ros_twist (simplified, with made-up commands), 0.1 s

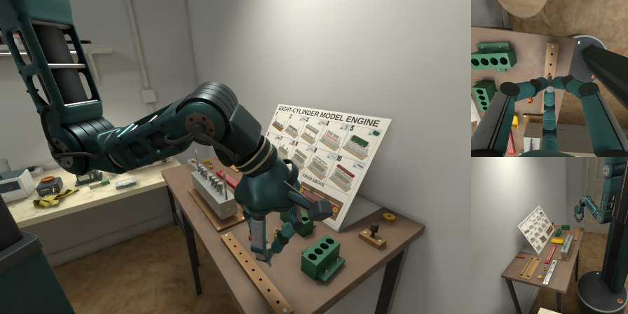R 117 -341 118, 0 -1 -100, -46 89 -1, 10, tips 0 -12 152, 12 7 152, -13 7 152. Base. Camera -158 -415 395, 85 38 -37, 38 -92 -7

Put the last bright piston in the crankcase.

twist: {linear: {x: 0.150, y: 0.155, z: 0.147}, angular: {x: -0.03, y: 0.00, z: 0.90}}
gripper: {position: 0.000}
thumb: {thumb_x: 0.000, thumb_y: 0.000, thumb_z: 0.000}
index: {index_x: 0.000, index_y: 0.000, index_z: 0.000}
middle: {middle_x: 0.000, middle_y: 0.000, middle_z: 0.000}
cmd_vel: {linear: {x: 0.000, y: 0.000}, angular: {z: 0.00}}
